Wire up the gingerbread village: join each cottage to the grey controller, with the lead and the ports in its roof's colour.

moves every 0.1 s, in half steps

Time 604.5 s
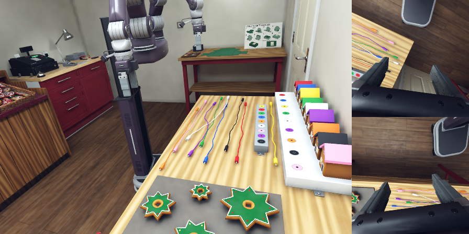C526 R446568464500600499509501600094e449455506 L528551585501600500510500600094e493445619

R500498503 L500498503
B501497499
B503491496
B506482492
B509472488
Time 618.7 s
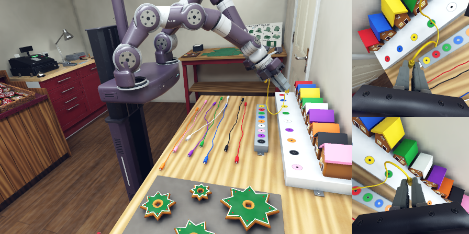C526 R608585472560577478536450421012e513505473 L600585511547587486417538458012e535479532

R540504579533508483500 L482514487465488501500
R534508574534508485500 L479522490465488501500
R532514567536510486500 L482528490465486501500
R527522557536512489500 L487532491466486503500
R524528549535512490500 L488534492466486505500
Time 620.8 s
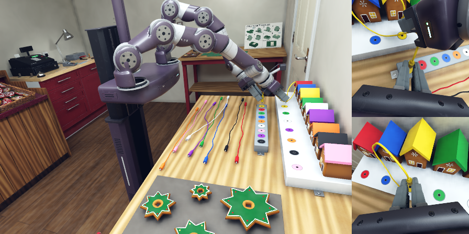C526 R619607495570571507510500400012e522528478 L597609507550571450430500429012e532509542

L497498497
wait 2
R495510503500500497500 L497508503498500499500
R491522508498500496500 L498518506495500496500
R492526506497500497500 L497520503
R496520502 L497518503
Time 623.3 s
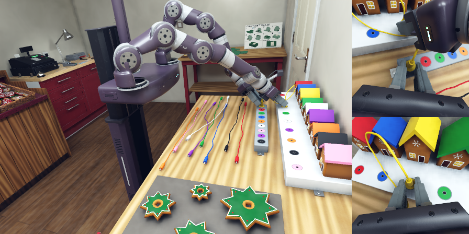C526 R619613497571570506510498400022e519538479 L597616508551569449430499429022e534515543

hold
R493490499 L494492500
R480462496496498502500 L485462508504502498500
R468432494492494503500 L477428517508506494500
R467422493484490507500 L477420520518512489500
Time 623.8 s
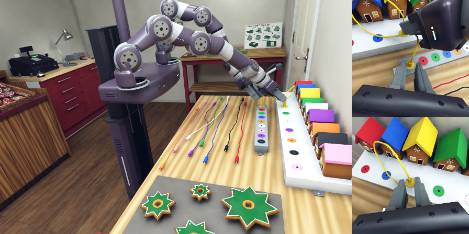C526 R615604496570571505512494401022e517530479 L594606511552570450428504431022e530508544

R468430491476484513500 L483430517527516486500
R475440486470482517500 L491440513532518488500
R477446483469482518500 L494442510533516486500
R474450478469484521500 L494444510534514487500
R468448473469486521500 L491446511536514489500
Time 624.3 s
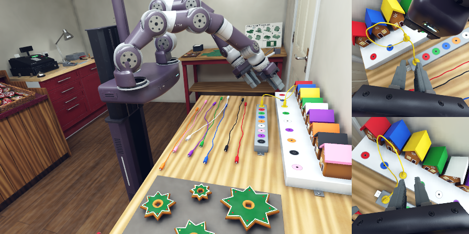C526 R609590492559581494529472409022e517509480 L592591514555576464422531446022e519494544

R462454465469486521500 L491450513539514491500
R457460458471486522500 L491456513539512494500
R453468447471488525500 L491464513539510497500
R447472439472488526500 L493472515540508500500
R439480430474488528500 L491480516540508503500
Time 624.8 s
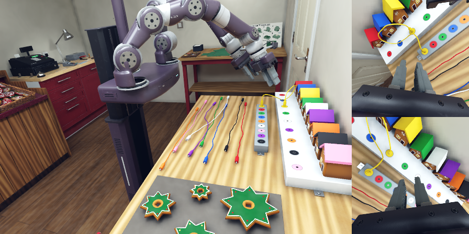C526 R598581479543588479547458422022e514498478 L590582519555582487419549468022e513485541

R433486424474490528500 L489486517539508504500
R427494416475490529500 L487494518539508507500
R422500413476490532500 L489500519539506510500
R423506408478490532500 L489506519538506511500
R422512407478490532500 L487512518536508513500
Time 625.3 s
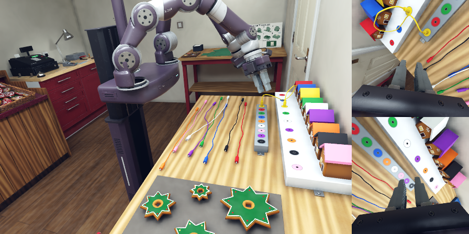C526 R580581458523590464565458436022e510490472 L588582524549587512414550491022e518479535

R420518408481490531500 L487518518537508516500
R419522410481492531500 L489524519537508516500
R423526411481492531500 L489528519535508517500
R425530412483490533500 L490532518534508516500
R425536415484490531500 L489536517534508519500
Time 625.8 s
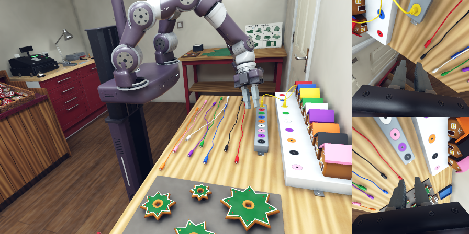C526 R561588435502587451580469449022e509489464 L586590528537585537407536511022e526484527

R425542415483490533500 L490540515534510519500
R430548419484488534500 L491544513533510520500
R438554428486488535500 L492548512531510519500
R448558440486488535500 L494552510531510519500
R458560451484486534500 L495556509530512520500
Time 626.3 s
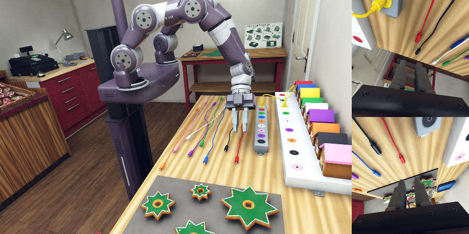C526 R545602416483578439591489460022e514499456 L584603531527577559405512527022e535499518

R472558468485486530500 L498550506527512518500
R483550483489490525500 L497542503521510515500
R491530495494494513500 L496524502512506508500
hold
L497498500
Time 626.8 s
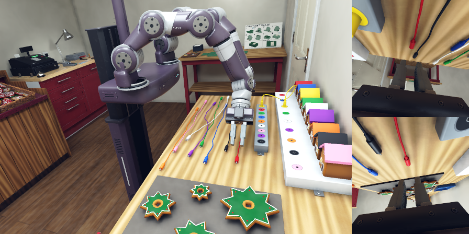C526 R542611413477571433594500467022e519511455 L584610532524571567406500533022e539511513

R497498500500500500500 L499498502500500500500
hold
hold
R499498502
L497498500
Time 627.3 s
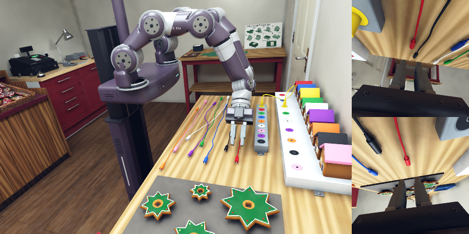C526 R542611413476571433594500467022e519511455 L584610532523571567406500533022e539511513

hold
R499498502
R499498502 L499498502
hold
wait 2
R497532497500498500500 L497532503
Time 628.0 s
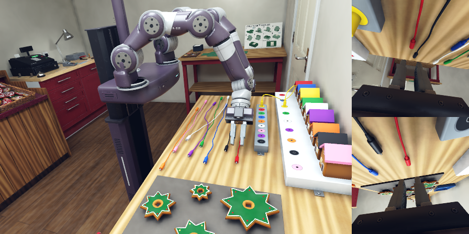C526 R542611413477571433594500467022e519511455 L584610532524571567406500533022e539511513

R495564496 L500562503
R495570496500498500500 L502566504
R498550499 L502548501498500499500
R499528502 L497528500
R497516503 L494516500
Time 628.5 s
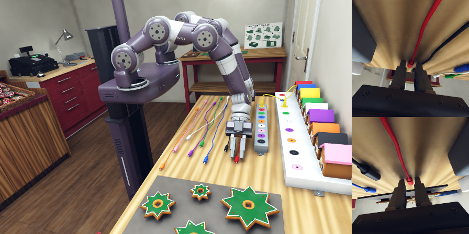C526 R542625412477571433595500468022e522523455 L584624532523571567406500533022e542522511

Re497516500
R497502500 L499502502
hold
R497502500500500500478 L499500502500500500478
hold
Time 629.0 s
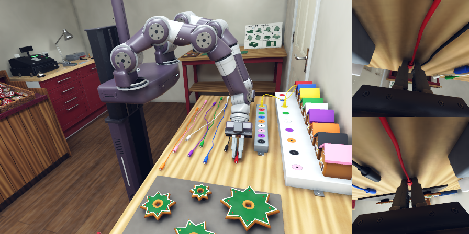C526 R542625412478570433595500468011e522524455 L584624532524571567406501533011e542523511

hold
hold
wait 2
R505466512505504494500 L504468501493496496500
R512432526507508485500 L512438502485494490500
R517416536509514477500 L513426503477492483500
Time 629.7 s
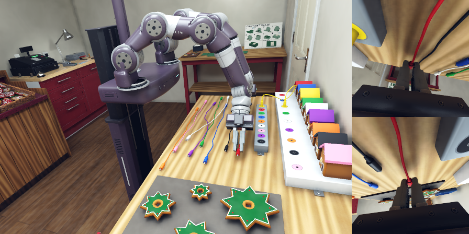C526 R544617416480574436593494465011e520516456 L586617532526574562405507531011e541516513

R515422541512518474500 L512438505473492479500
R519430545515520470500 L516446503470492477500
R527436549516520469500 L519450503470492477500
R531440556516520469500 L521452503470492477500
R533440560516520469500 L524452502468494478500
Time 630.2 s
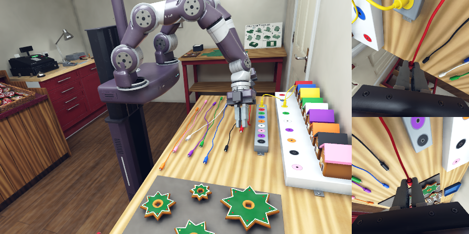C526 R551600428492585448582476448011e513497460 L591603533538582543408534518011e536499523

R534444565516520469500 L527454502467494480500
R538448569516518469500 L530454502467494480500
R540456573518518470500 L533456502466496479500
R541460575518518470500 L534460500464498480500
R544466577519518469500 L537462500465498483500
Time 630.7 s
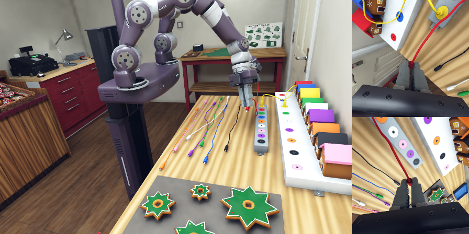C526 R561588447509592461564465431011e507487466 L600592533552584518415553502011e530489535

R545470580519518469500 L538464501465498483500
R546478581519518469500 L544468501463498484500
R546484581520518470500 L545474499462500486500
R546492581520520470500 L548480499462500489500
R545498580520520470500 L550484500462500492500
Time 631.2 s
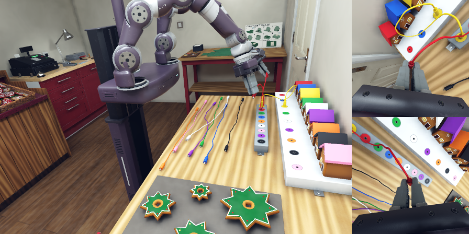C526 R573584468528592473540463416011e505486472 L612585534561579492421559482011e527491544

R543502576519518472500 L551492502461500496500
R543502576522518471500e501524527 L552496500460500500500e552514531
R543502573522518471500e499528526 L551500499461500503500
R538506569522520471500e500530524 L549502498462498507500
R533512563521520473500e500536524 L545508496463496513500
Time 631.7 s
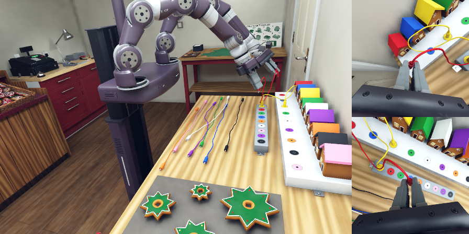C526 R585586487546587483517472405011e505492479 L625585534558574466420546463011e539495552

R531518556521520473500e500542521 L539514497464496517500
R527528549522520474500e496554517 L531522498468494520500e534524516
R523532541523520473500e496534507 L525528498469492521500e544550522
R515538531522522474500e505522510 L517534496469492524500e538558520
R510544522521522476500 L510538498474490525500
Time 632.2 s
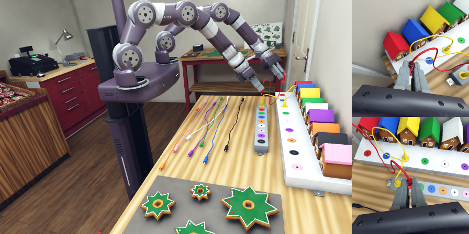C526 R591594498562577488494490401011e506502485 L633593534546572448416517448011e552506558

R505558512517520477500 L503550497476488525500
R502566504514516480500 L500556497480488520500
R497564500510510488500 L497556497488492511500
R496556499 L496550499
R497532497 L496530499
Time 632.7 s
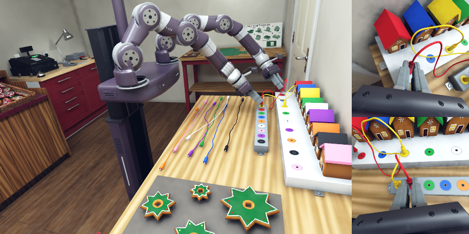C526 R592610499569571488483500401011e504520486 L633607533541571442418500442011e557520560

R497510497
L496498499500500500500
hold
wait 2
L498496499
R498500496 L498496499
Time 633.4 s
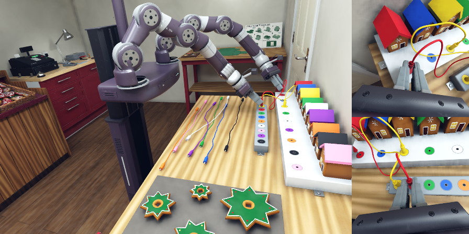C526 R592610499569571488483500401011e504522486 L633607534541571442419500442011e557521561

hold
R497498497
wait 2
R498504496500500497500 L497504500
R498510493501500496500 L496510502
R498514496 L496516502500500497500
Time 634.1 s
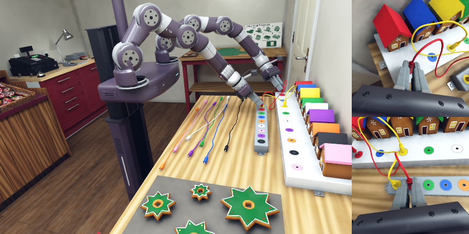C526 R592611498570570489483501401011e504524485 L633609534541571442418500442011e557522561

R497518497 L496516499
R496518499 L496518499502500501500
R494520500502498504500 L496520502503500503500
R493528499 L496528502505500504500
R493532499502500507500 L495532503506500505500
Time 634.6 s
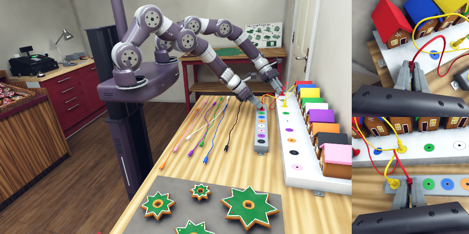C526 R592615498571570489484501401011e504527485 L633612534541571443418501442011e558526561

R493530499501500508500 L494526500
hold
hold
R493522499
R493518499
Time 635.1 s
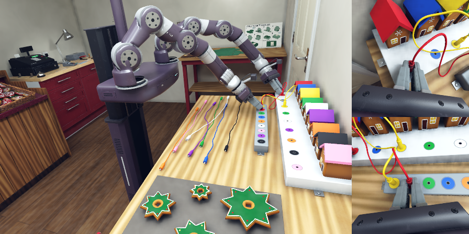C526 R592616498571570489483501401011e505528485 L633613534541571443418501442011e558527561

R496506499502500504500
R498494499500500500500
R498498499500500500500
R497508500500500503500
R496518499500500506500
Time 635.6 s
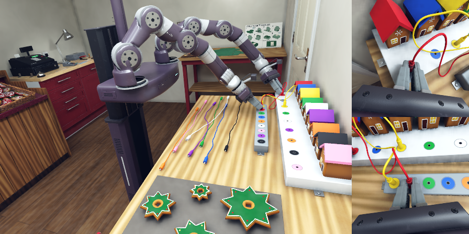C526 R592616498570570489483501401011e505528485 L633613534541571443418501442011e558527561

R494526500502500507500
hold
R493526499
R493526499501498508500
hold
hold
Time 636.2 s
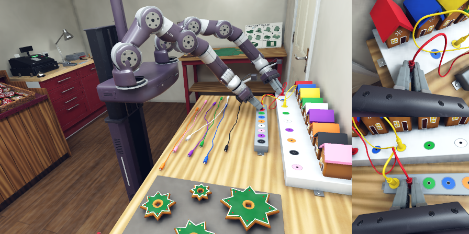C526 R592616498570571489483502401011e505528485 L633613534541571443418501442011e558527561

R496512499500498503500 L496508499500500503500
R497500497498498499511 L498498499497500500511
R498498499498500499500 L498496499
R500492500
hold
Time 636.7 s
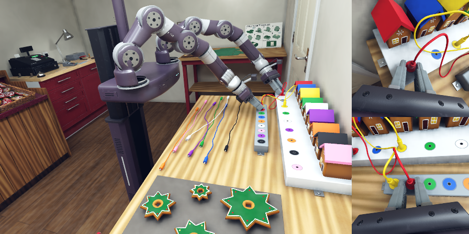C526 R593616498571570489484501401022e504528485 L633613534541570442419500442022e558526561

R491490498 L493490499
R482464500499498502500 L487462510503502497500
R472434502496494505500 L482434521506504492500
R470426501490488512500 L483426523513508485500
R474438496483482520500 L486438517521510478500
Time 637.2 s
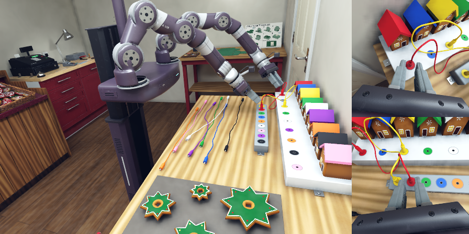C526 R588605499569572489488497401022e502516485 L631603538544571444417508444022e555515562

R481446494478480523500 L490448512526512475500
R482448490478480523500 L492450509528510477500
R482450487479480524500 L488450508529508478500
R480450483479480524500 L482452509529508478500
R476454479478480526500 L478456507532506480500
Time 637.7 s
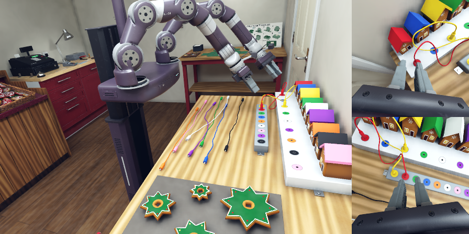C526 R584592496555582486509478403022e506495486 L628590540555572458418538457022e546500559

R474458475478482526500 L475460508534504485500
R472464471479482527500 L472464508536502489500
R472468465479482527500 L467470508536502491500
R467472459479482527500 L461478509538502496500
R462478455481482528500 L455484509537500500500
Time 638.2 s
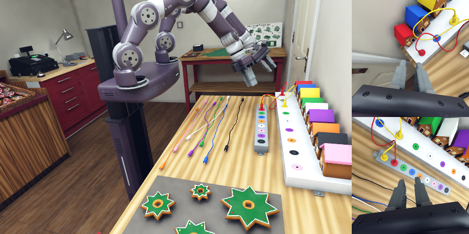C526 R577583489538590478531465412022e506485483 L621581543562576481422558475022e534490553

R461482451482482527500 L451492508539500504500
R457486445481482528500 L451498508539500507500
R455492438481484528500 L451506508536500510500
R452498436481484528500 L448510508536500513500
R449506430482484530500 L448516508537500516500
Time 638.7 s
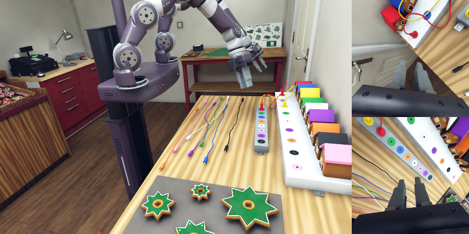C526 R566581474519593467554462425022e505481479 L608582546558581507419558495022e529483546

R446510428482484530500 L448520508534500516500
R444516424482484530500 L448526508535500517500
R444520424482484530500 L449528507534502519500
R444528424482484530500 L452530507533504520500
R446532425485484530500 L455532506533504520500
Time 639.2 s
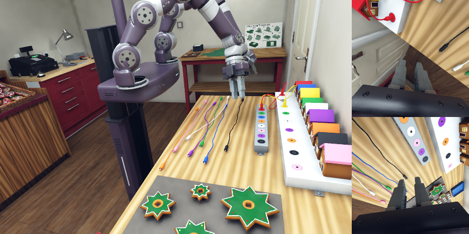C526 R553585455500589455573469439022e507482473 L596588548545584531411544512022e533482538

R446538428485484530500 L458536506533504520500
R449542430485484530500 L462540504532504522500
R452548436485482530500 L466542505532506522500
R458552441485482530500 L471544504530508520500
R465558452485482530500 L476548503529508522500
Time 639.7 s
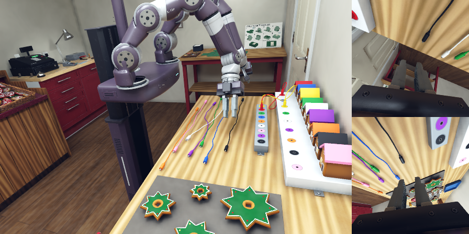C526 R541597437485581443588485455022e514491468 L587599549532579553406521526022e540492529

R471560463485484530500 L482548503529508522500
R482558474488484526500 L487546502526508519500
R490550487490486521500 L493538499521506515500
R495530496494492510500 L496522499
L496506499503502503500
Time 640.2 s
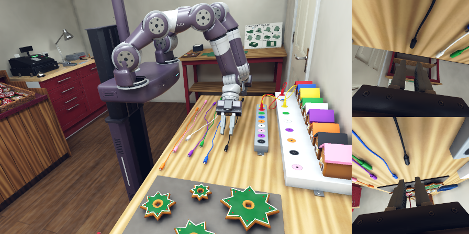C526 R537611431476571433594500467022e521507468 L585610549523571567406500533022e545506522

hold
L497498500500500500500
hold
L500498500
hold
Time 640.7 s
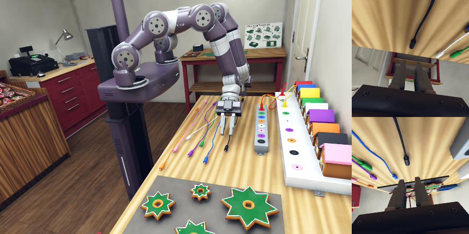C526 R537611431477571433594500467022e521507468 L585610549523571567406500533022e545507522

hold
R497532500500504500500 L499530502501506498500
R496564499500508500500 L499562502501512498500
R496568499 L499566502500510500500
R497548500 L500548500
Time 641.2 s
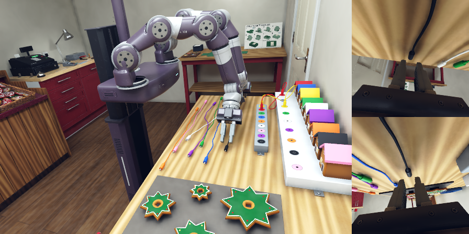C526 R537621431474570434593500463022e524516468 L585620550527570566408500538022e547515521

R497528500 L497528500
R497516500 L494516500
R497508500 L496506499
hold
hold
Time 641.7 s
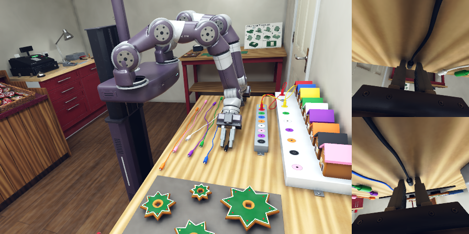C526 R537625431474570434593500463022e525520468 L585624550527570566408500538022e548519520

R499502502502500501478 L498500499500500500478
hold
R497502500
hold
hold
hold
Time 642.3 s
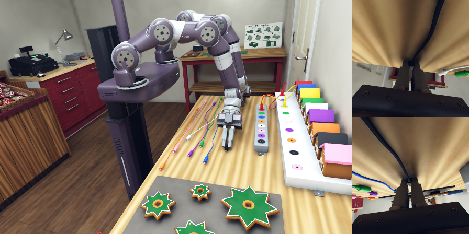C526 R537625431474570434593500463012e525521468 L585624549528570566408500538012e548519520

R501468496504502493500 L496466483493496496500
R506438492506504484500 L493432465484492494500
R513426490508506472500 L489418451477486491500
R512436489507506467500 L486424449474482488500
R516444487510506464500 L488432440471480488500
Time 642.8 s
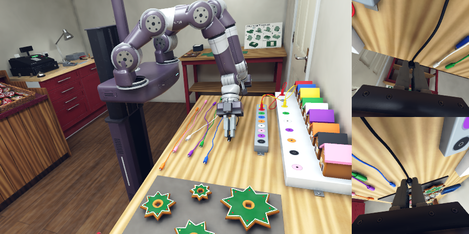C526 R540611429487578439590483460012e520504465 L583609539527579555405513528012e542503520

R519448487511506465500 L490436431469480487500
R523450485511506465500 L488440421468482488500
R524450484511504465500 L486444417468482488500
R524452484513502464500 L484448410466482487500
R527452484513502464500 L484450405466482487500
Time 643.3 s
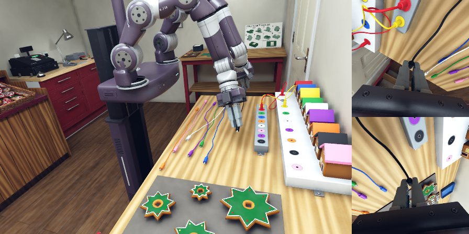C526 R547598425512585448579460453012e509489458 L580594518530589536405530506012e532487518

R531454482514502465500 L485456400468482488500
R537458479517500465500 L483462396467482490500
R541462477517500465500 L484468392467482490500
R542464478519498466500 L484472389467482490500
R546468476520498467500 L483480388465482491500
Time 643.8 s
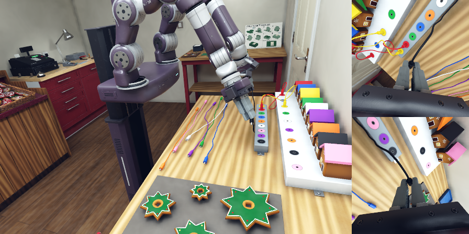C526 R557588419539584462564446446012e498482452 L576586490534593515409537482012e523481514

R548472475522498468500 L482486385464482490500
R549480473523496470500 L484492386464482490500
R553486472526496472500 L484496389465482491500
R553492472529496475500 L484500392465482491500
R554496470532496478500 L485502395465482491500
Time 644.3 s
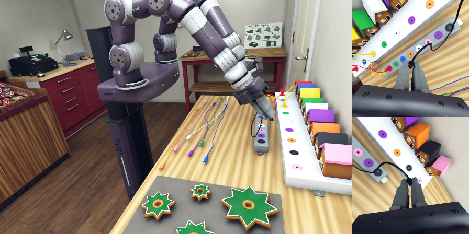C526 R571585412559579482552446434012e490490444 L572585461541591493417534457012e518484506

R555500473534496482500 L485504400464482493500
R552502476536498486500 L487506405464480493500
R547508479538500490500 L487512413465480494500
R541514483538500493500 L488518421465480494500
R533522486537502497500 L489524433465482494500
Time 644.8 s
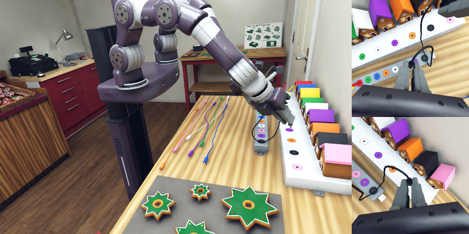C526 R583588405566575509549466420012e497500432 L569589438548584474428522434012e514493498

R528528489537504500500 L490530444465480494500
R521536494537506503500 L492536457465480494500
R514542499536508504500 L495542469467480496500
R506550502533508504500 L496552483470480495500
R502556504527508505500 L498560496474484496500
